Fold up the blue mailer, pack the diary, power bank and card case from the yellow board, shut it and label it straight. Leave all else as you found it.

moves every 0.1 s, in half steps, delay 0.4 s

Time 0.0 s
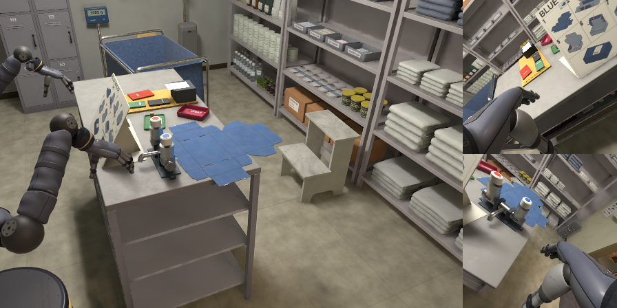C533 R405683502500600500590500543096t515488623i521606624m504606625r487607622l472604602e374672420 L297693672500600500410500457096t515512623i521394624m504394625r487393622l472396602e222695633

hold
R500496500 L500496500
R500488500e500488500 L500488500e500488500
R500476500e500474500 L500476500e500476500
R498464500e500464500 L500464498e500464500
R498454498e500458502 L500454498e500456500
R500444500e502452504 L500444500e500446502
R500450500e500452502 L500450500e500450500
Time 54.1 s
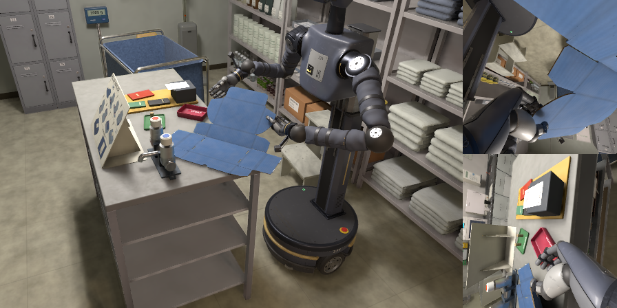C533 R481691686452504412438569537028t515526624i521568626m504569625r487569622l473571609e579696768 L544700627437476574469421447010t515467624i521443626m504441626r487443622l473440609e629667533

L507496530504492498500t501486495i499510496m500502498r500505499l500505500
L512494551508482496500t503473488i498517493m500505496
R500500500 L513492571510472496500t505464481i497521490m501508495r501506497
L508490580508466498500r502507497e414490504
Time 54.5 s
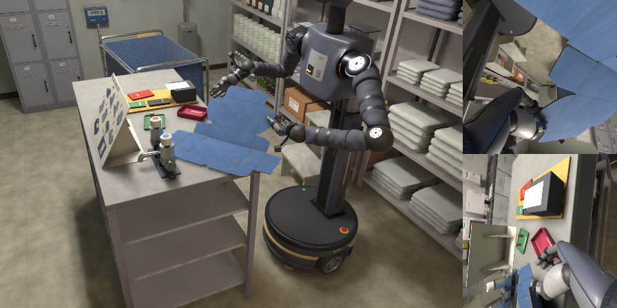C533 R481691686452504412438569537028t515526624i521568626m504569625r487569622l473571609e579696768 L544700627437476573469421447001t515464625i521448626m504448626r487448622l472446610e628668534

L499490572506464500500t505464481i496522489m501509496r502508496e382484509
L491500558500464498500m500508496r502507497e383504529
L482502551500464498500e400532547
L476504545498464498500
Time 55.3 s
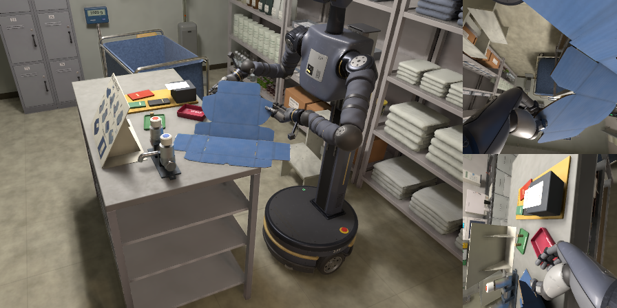C533 R481692686452504412438569537028t515526624i521568626m504569625r487569622l473571609e579696768 L543698650412472540493426434000t516462624i522450625m504450624r488451622l472451610e597674544

L442502507500460500500
L440500501500460500500e469534569
L440500495502460498500e471528567
L438500491502460500500e473524563
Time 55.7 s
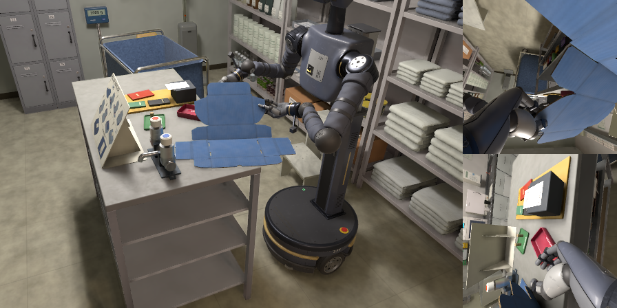C533 R481691686452504412438569537028t515526624i521568626m504569625r487569622l473571609e579696768 L533698655405473514512425435000t516462624i522450625m504450624r488451622l472451610e588686559

L431502487500460500500e475518563
L427500483500460500500e475512561
L427500479502460500500e475508557
L427502473502462500500
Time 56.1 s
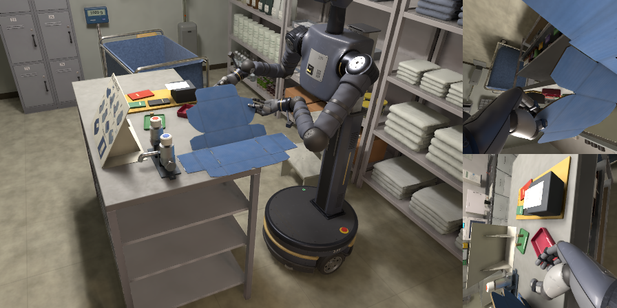C533 R481692686452504412438569537028t515526624i521568626m504569625r487569622l473571609e579696768 L520698654405473486530425441000t516462624i522451625m504450624r488451622l472451610e582692573

L424500467500462500500m500506497
L430500465500464500500
L447500470500472500500
L463500480502480500500
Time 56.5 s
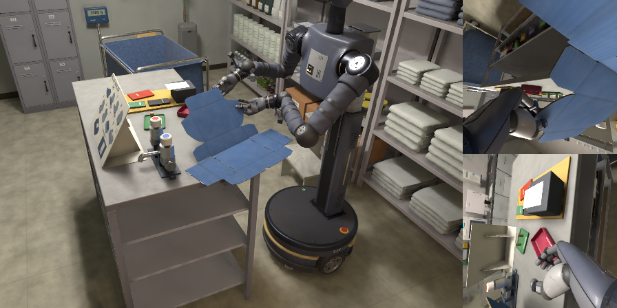C533 R481692686452504412438569537028t515526624i521568626m504569625r487569622l473571609e579696768 L505698649413473458547425452000t516462624i522451625m504450624r488451622l472451610e576694586

L481500489
L496500496500498500500
hold
hold
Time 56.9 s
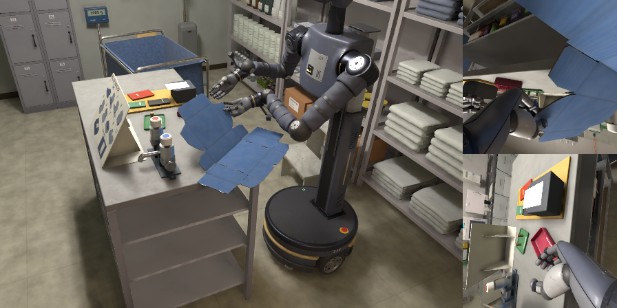C533 R481692686452504412438569537028t515526624i521568626m504569625r487569622l473571609e579696768 L492698642426472439557425465000t516462624i522451625m504450624r488451622l472451610e572693595

hold
hold
L500500498
hold
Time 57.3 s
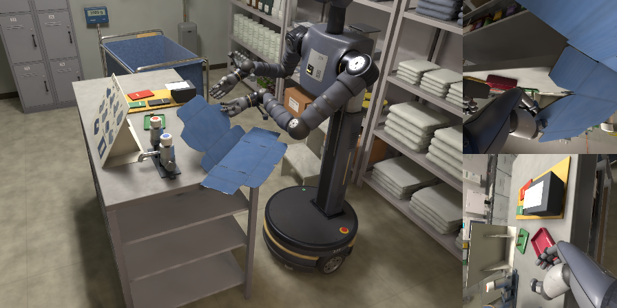C533 R481691686452504412438569537028t515526624i521568626m504569625r487569622l473571609e579696768 L491698641427473437557425467000t515462624i522451625m504450624r488451622l472451610e572693595

hold
Lt504467484i497519491
Lt501484495i498509497m501503499r500503499
Lt500501500i500499500m500499500r500499500
Lt500502500i501498501m500498500r500498500l500498500
Lt500503500i501498501m499497500r500497500l500496500
Lt500503500i500497501m500496500r500496500l499495500
Lt500508499i500487500m500490500r500487499l499486501
Lt500509499i499485499m500487500r501489499l500483500
Lt500505500i499491499l501487500
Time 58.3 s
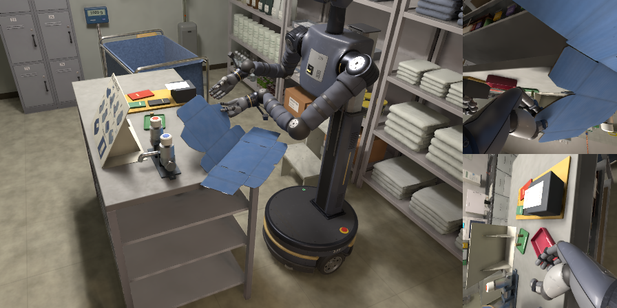C533 R481692686452504412438569537028t515526624i521568626m504569625r487569622l473571609e579696768 L491698641427473437557425467002t515465624i522448626m504448625r487449622l472450610e572693595

Li499494499r500494500l501494499
Lm501498501
L510504510
L523510521
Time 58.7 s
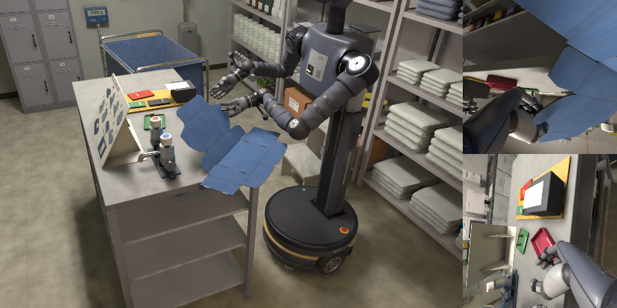C533 R481691686452504412438569537028t515526624i521568626m504569625r487569622l473571609e579696768 L491698641427473437557425466021t515472624i522437626m503437625r488438622l472435610e572693595

L536512534
L542510540502500502500
L543484530510504510500
L541448512519508519500e505500480
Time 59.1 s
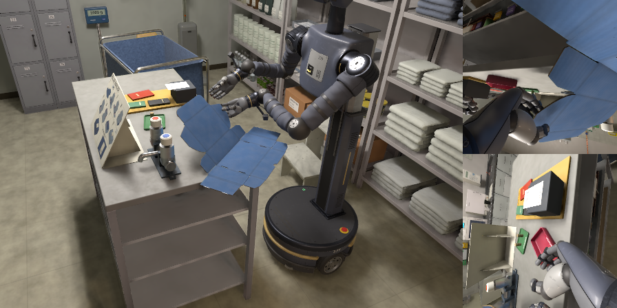C533 R481692686452504412438569537028t515526624i521568626m504569625r487569622l473571609e579696768 L492699642427473437557425466025t515473624i521433625m504433626r488433622l472432609e573694596

L538428500523510525500e502494466
L536426496523510527500e503494468
L534432492523510525500
L531438487525508523500
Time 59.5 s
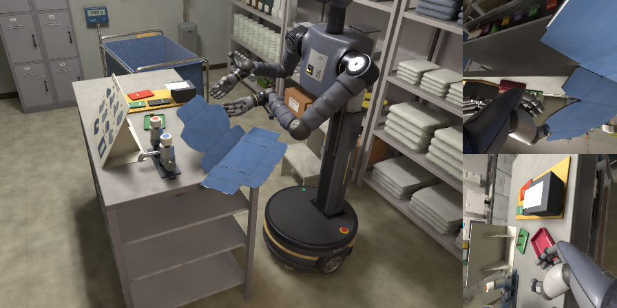C533 R481692687452504412438569537028t515526624i521568626m504569625r487569622l473571609e579696768 L501697649427473437560430462025t515473624i521433625m504433626r488433622l472432609e575696597

L528460465527504517500
L527488437529498511500
L526512413528496507500
L525524401530494505500e560504417
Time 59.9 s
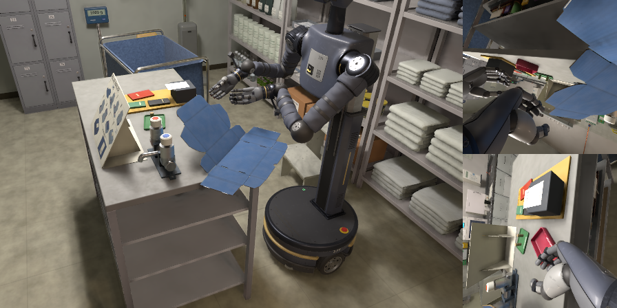C533 R481691686452504412438569537028t515526624i521568626m504569625r487569622l473571609e579696768 L509682648427471438567450445025t515473624i521433625m504433626r488433622l472432609e576695590

L525528399532494501500e566498415
L523528399532494501500e572492417
L523528399530492501500e578488420
L523528397532492501500e584478422
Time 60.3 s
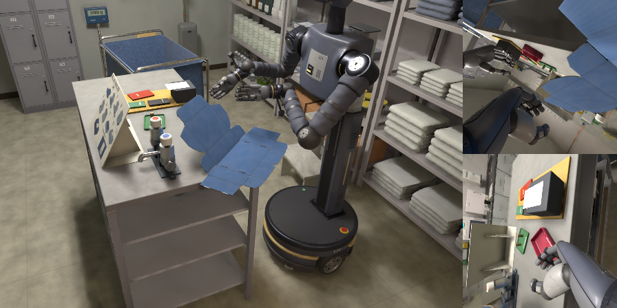C533 R481692686452504412438569537028t515526624i521568626m504569625r487569622l473571609e579696768 L514681633430480432571468437025t515473624i521433625m504433626r488433622l472432609e586697576

L525528397532494501500e589470424
L525530397532494503500e591462428
L522528409532492501500e577462442
L517522425532490499500
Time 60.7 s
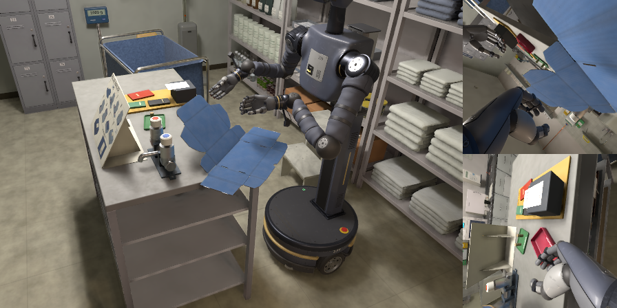C533 R481691686452504412438569537028t515526624i521568626m504569625r487569622l473571609e579696768 L520688611433496426574483435025t515473624i521433625m504433626r488433622l472432609e603694558

L508516454532488495500
L501512484534486492500
L496508502534484490500
L494506506534482488500
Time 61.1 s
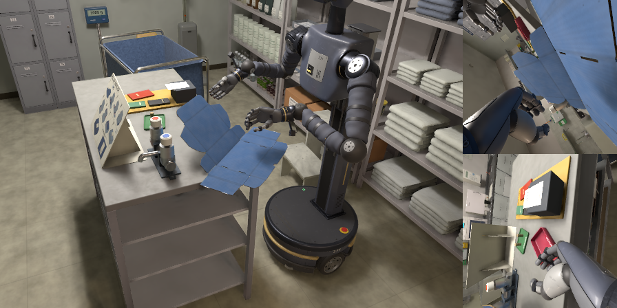C533 R481691686452504412438569537028t515526624i521568626m504569625r487569622l473571609e579696768 L525694590437515424577499436025t515473624i521433625m504433626r488433622l472432609e619686545

L494506506534484488500
L496506506534484488500
R505502488500498500500 L496508506534484488500
R515508471502494498500 L494508504534484488500
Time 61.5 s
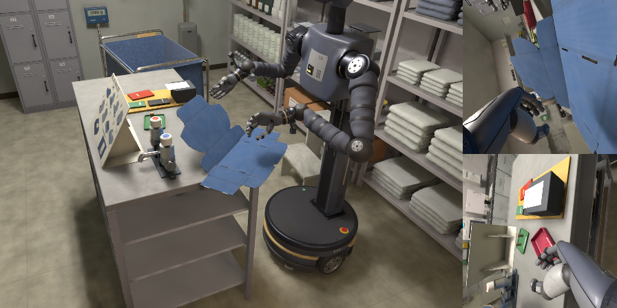C533 R481691686452504412438569537028t515526624i521568626m504569625r487569622l473571609e579696768 L525698587447537424584509446025t515473624i521433625m504433626r488433622l472432609e618688547

R524514453506492494500 L494508504534484488500e480506511
R531518440508488494500 L494506504534484490500
R533520432508486494500 L494506502534482490500
R535522430508486492500e473522469 L496508502534482488500
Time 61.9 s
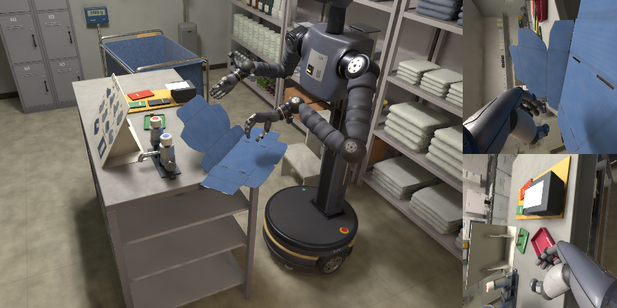C533 R482692685453504412438569536028t515526624i521568626m504569625r487569622l473571609e579697766 L525700588460560431590514459025t515473624i521433625m504433626r488433622l472432609e613691550

R535520428508488492500e470522465 L496508504534484488500
R535522430510488494500 L494508504534484490500
R535520430508486494500 L494510502534484490500
R535522430508486492500 L496510502534484488500
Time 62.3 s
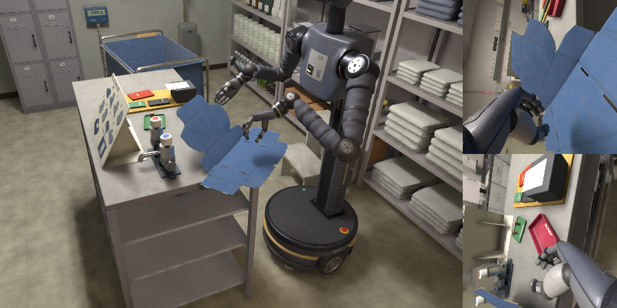C533 R489696672461511408438571535028t515526624i521568626m504569625r487569622l473571609e574701760 L524702589473578444596514475025t515473624i521433625m504433626r488433622l472432609e610693553

R531518438508488494500 L496510502534484488500
R524514453506490496500e480514467 L496510500534484490500
R515508471504494496500e485506483 L496510500534484490500
L496510502534484490500
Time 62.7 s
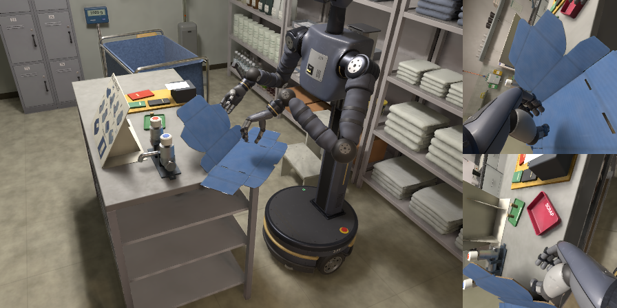C533 R497701656471518406439572533028t515526624i521568626m504569625r487569622l473571609e569707751 L523705591486592463599511490025t515473624i521433625m504433626r488433622l472432609e608695556

R502500498 L496508502530486491500
L496506502522490493500
L498504500512494495500
hold
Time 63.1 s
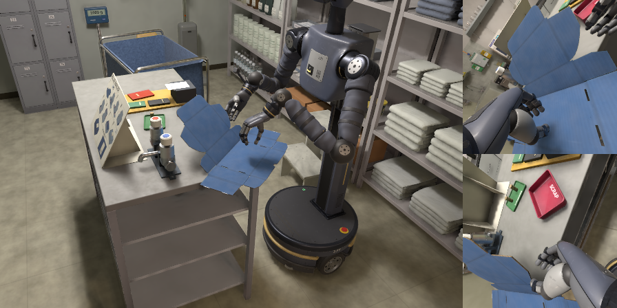C533 R501704647477523405440573532028t515526624i521568626m504569625r487569622l473571609e567709746 L523707592497599486600504504025t515473624i521433625m504433626r488433622l472432609e608697559

hold
R497502482500498504500 L500500500500500500500t500501500i500499500m500499500r500499500l500498500
R492506464502498506500 Lt500510500i500491500m500490500r500490500l500490500
R488508449 Lt500518500i500482500m500482500r500484500l500482500
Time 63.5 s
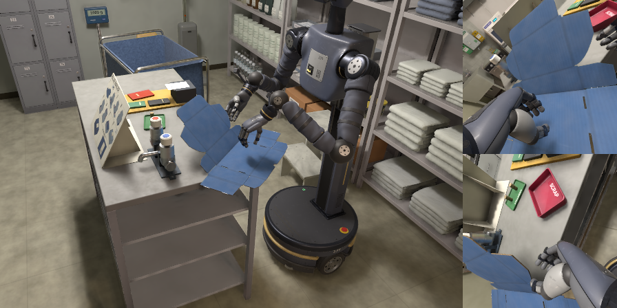C533 R501704647477523405440573532028t515526624i521568626m504569625r487569622l473571609e567709746 L522709593502600500599498511025t515473624i521433625m504433626r488433622l472432609e608698560

R487510443 Lt500517500i500483500r500487500l501486500
R487514439 Lm500490500r500489500
R487514439e481512441 Ll500497500
R488512447e484508451 Lt500502500l500497500
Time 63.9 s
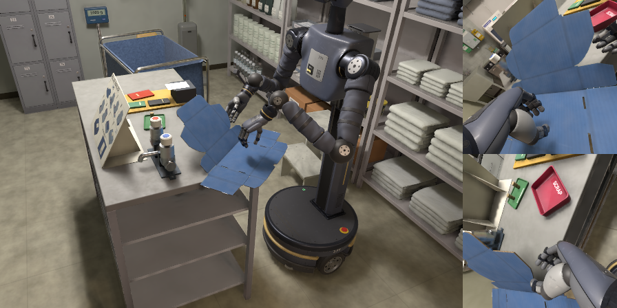C533 R500705643477523405437571532028t515526624i521568626m504569625r487569622l473571609e565711739 L523709593502600500599498511034t515477624i521429625m504428626r488428622l472426610e608698560

R490508460e488504463 Lr500499500
R495504478e495502480
hold
hold
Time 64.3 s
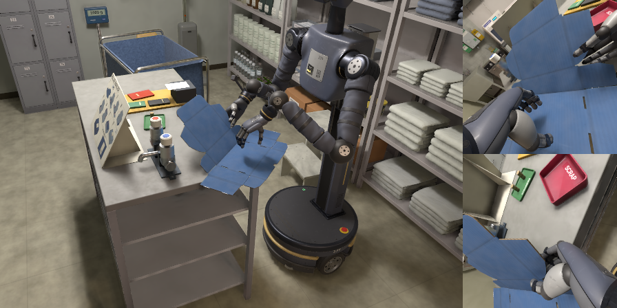C533 R497707629477523405437571532028t515526624i521568626m504569625r487569622l473571609e562714727 L523709593502600500599498511062t515491624i521414625m504415626r487414622l473413610e608698560

hold
hold
hold
hold
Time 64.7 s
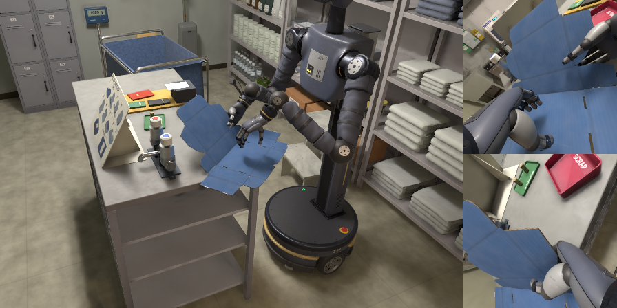C533 R496708625477523405437571532028t515526624i521568626m504569625r487569622l473571609e561714724 L522709593502600500599498511063t515492624i521414625m504415626r487414622l473412609e608698560

R500502502
hold
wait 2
Rt500504500i500494500m500495500r500495500l500495500
hold
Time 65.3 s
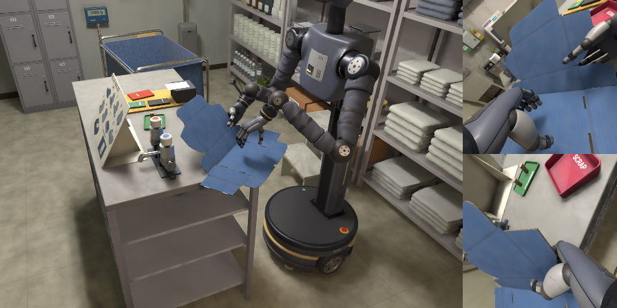C533 R496709626477523405438571532028t515526624i521568626m504569625r487569622l473571609e561714725 L522709593502600500599498511063t515492624i521414625m504415626r487414622l473412609e608698560

Rt500504500i500494500m500495500r500495500l500495500
Rt500504500i500494500m500494500r500495500l500495500
Ri500494500m500495500r500495500l500495500
Rt500503500i500494500m500494500r500495500l500495500
Rt500504500i500494499m500494499r500495500l500495500
Rt500504500i500494500m500494500r500495500l500495500
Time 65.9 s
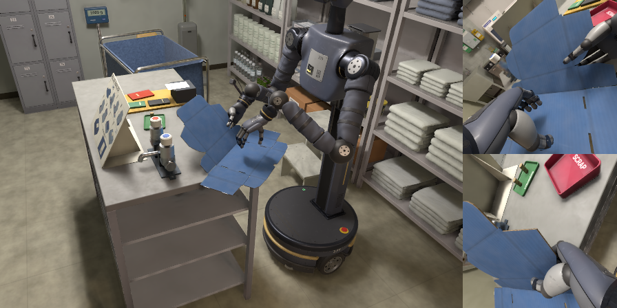C533 R496709626477523405438571533018t515530624i521562626m504563626r487564622l473566609e561714725 L522709593502600500599498511063t515492624i521414625m504415626r487414622l473412609e608698560

Rt500504500i500494500m500495500r500495500l500495500
Rt500504500i500496500m500495500r500495500l500495500
Rt500504500r500496500l500496500
Rt500506498i499494498m500498499r500493500l500493500
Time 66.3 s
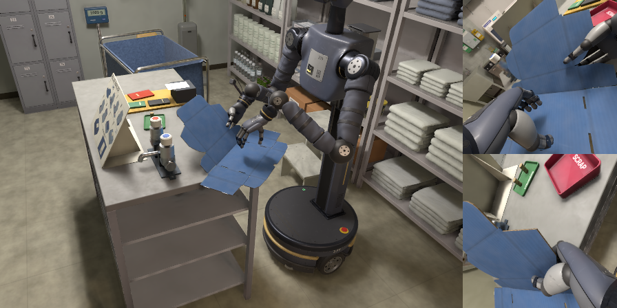C533 R496709626477523405438571533007t515534624i521555625m504556625r487558622l472559609e561714725 L522709593502600500599498511063t515492624i521414625m504415626r487414622l473412609e608698560

Rt502521492i499489495m500496497
Rt504533483i498482491m501492495r501494498
R494498498500496502500t505536480i498480490m501492495r501494497 L500500500500506500500
R480498495502488504500t505536481i497479490m501491496r502493497 L500500500500516502500
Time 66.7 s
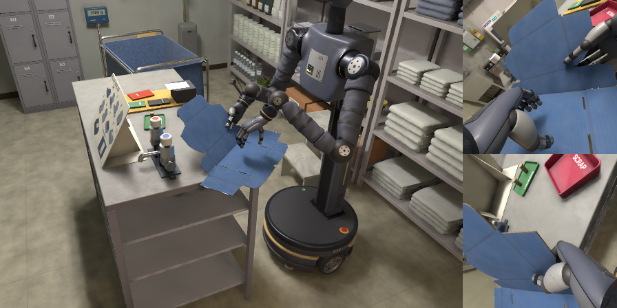C533 R496709626477523405438571533000t515536625i521551626m504551626r487552622l472554609e561714725 L522709593502600500599498511063t515492624i521414625m504415626r487414622l473412609e608698560

R468496493502478506500t504534482r501494497 L500500500500528502500
R460496492502472508500i497477489 L500500500500536500500
R455496490502470506500 L500498500500538500500
R451496488500468502500 L498498500502538500500
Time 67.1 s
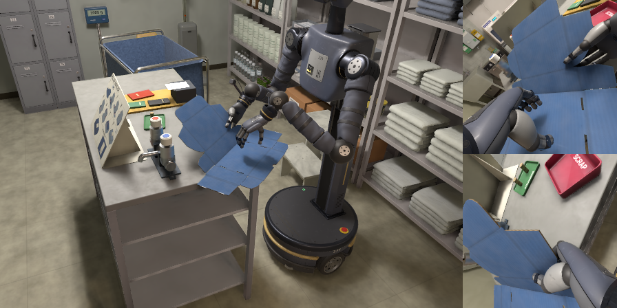C533 R495708625479523405436570531000t516539624i521551626m505550624r487549622l472549609e558713725 L522709593502600500600498507063t515492624i521414625m504415626r487414622l473412609e608697559

R451498488500466500500e425456517 L496500500502538500500
R451498488500468500500e428454511 L490502498500540502500
R453500486500468500500 L484502499500540502500
R455500484500468500500 L478504499500538500500
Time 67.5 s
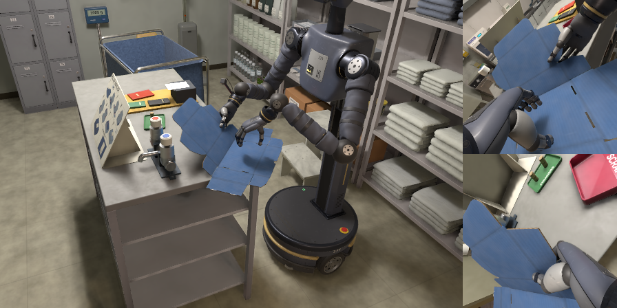C533 R487708623497524403428567519000t516538624i522550626m505550625r487548622l472549609e545707729 L522709593501600499598499482063t515492624i521414625m504415626r487414622l473412609e610694555

R457500482500468500500 L470504497500538500500
R457498478500468500500 L464504498502540500500
R459500472500468500500 L460504498502540502500
R461500470500468500500 L460506498500538502500
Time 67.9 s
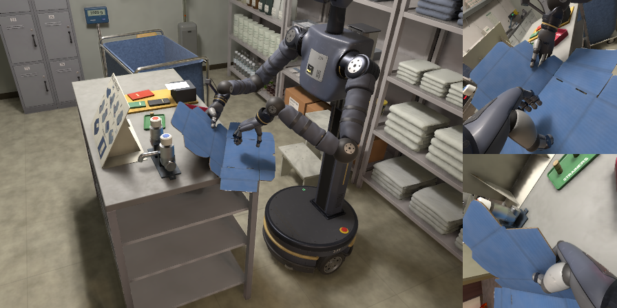C533 R478708620521524405425567501000t516538624i522550626m505549625r487548622l472549609e531698729 L520709593501600499589499454063t515492624i521414625m504415626r487414622l473412609e607691553

R467498470500468500500 L462504498500536502500
R473498473500472502500 L466504498500532500500
R481498483500482502500 L476502497500522500500
R492500492 L490500500500510502500
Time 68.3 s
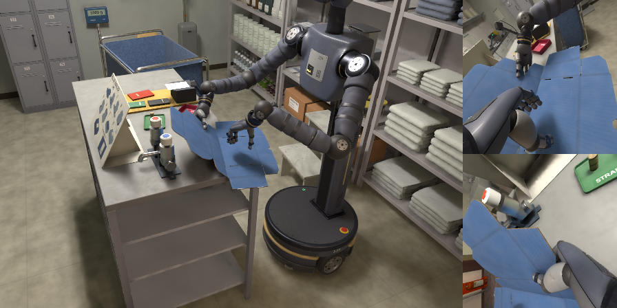C533 R469708615542524413427567483000t516538624i522550626m505549625r487548621l472549609e521691719 L512710592500600500572500430063t515492624i521414625m504415626r487414622l473412609e597687554

Rt504535481m500493496
R504500502502500500500
hold
R500500500
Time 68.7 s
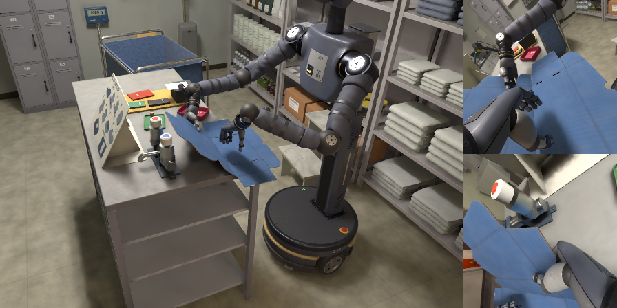C533 R464708611556524421431566471000t516538624i522550626m505549625r487548621l472549609e516685709 L505711592500600500556500417063t515492624i521414625m504415626r487414622l473412609e591685556

R498500498500500498500 L500502500500496498500t500492500i500508500m500509500r500508500l500507500
R498502498502498494500 L504502504500488498500t500488500i500512500m500512500r500512500l500511500
R496504496504496492500 L508502510500478500500t500488500i500512500r500512500l500510499
R496506494506496490500 L511504514500468500500t500495500i500502500m500501499r500506500l500506499
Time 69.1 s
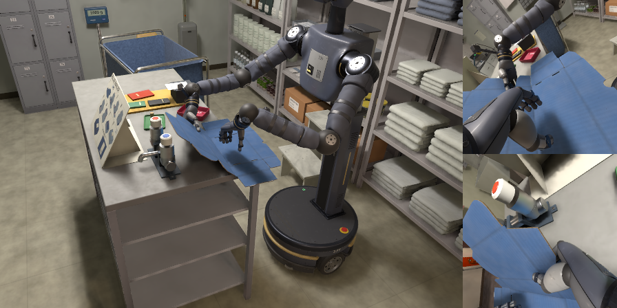C533 R465708611557524421431567471000t516538624i522550626m505549625r487548621l472549609e516685709 L506711592500600500556501417063t515492624i521414625m504415626r487414622l473412609e591685556

R498506496506498490500 L513508513500462500500t501484497i500508499m500505499r500503500
R500502498 L515508515498460500500t500500499i500502500m500502500
Rt503535481r502494497 L513506515500462500500t501488497i500509498m500506499
L513506517500462498500t499506501i500498500m500499500
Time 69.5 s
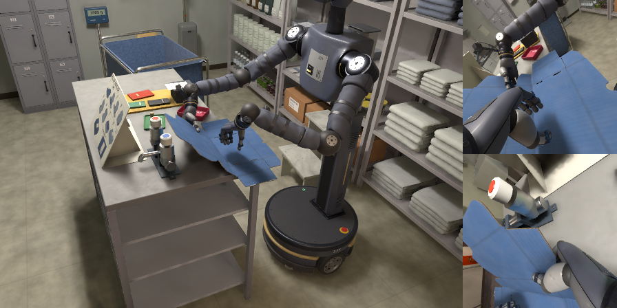C533 R464708610559523423435570471000t516538624i522550626m505550625r487548622l472549609e515683706 L507711593500600500565500424040t515481625i521426625m504426626r487425622l473423609e594687556

L513506515500460498500m500499500
L513506515500460500500
L513508515500462500500t500503501
L513508517500462498500
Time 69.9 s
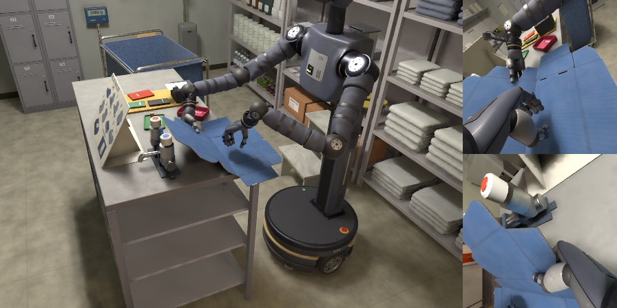C533 R464709610560522423437573472000t516538624i522550626m505550625r487548621l472549609e514682704 L509713596500600500584500446027t516473623i521432624m504429625r487427622l473425609e599691557

L513506517500460498500
L513506515498460500500
L513510513498464500500
L511514512500470498500
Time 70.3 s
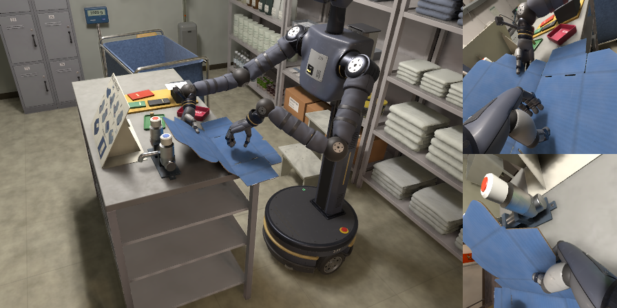C533 R464709610560523423437573472000t516538624i522550626m505550625r488548621l472549609e514682704 L512715600501600500596499473036t515479624i521428625m504428625r487427622l473425609e602696560

L506520510500480500500
R500498500498498502500 L504530506500490500500
R504496502496498508500 L502530502
R510490506493500516500 L502520500
